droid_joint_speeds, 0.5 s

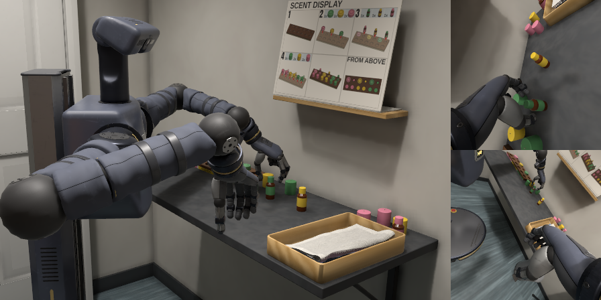R joints 83 105 -63 131 128 -75 -39, 304 -323 973, 0 0 -100, 39 92 0, 62, tips 15 9 125, 21 85 125, 4 85 126, -13 86 122, -27 88 109. L joints 107 70 -110 126 57 -63 43, 499 282 875, 7 23 -97, -95 31 0, 48, tips 15 -15 124, 24 -78 125, 6 -78 125, -10 -41 66, -21 -39 59. Torso joints 571. Base. Camera 217 -1249 1342, 8 97 -24, 100 -8 1

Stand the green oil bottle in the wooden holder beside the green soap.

[0.00, 0.00, 0.00, 0.00, 0.00, 0.00, 0.00, 0.35, 0.000, 0.000, 0.000, 0.000, 0.000, 0.000, 0.000, 0.000, 0.000, 0.000, 0.000, 0.000, 0.000, 0.000, 0.000, -0.12, -0.01, -0.04, -0.02, -0.15, 0.08, 0.06, 0.50, 0.000, 0.000, 0.000, 0.000, 0.000, 0.000, 0.000, 0.000, 0.000, 0.000, 0.000, 0.000, 0.000, 0.000, 0.000, 0.000, 0.000, 0.000, 0.000]
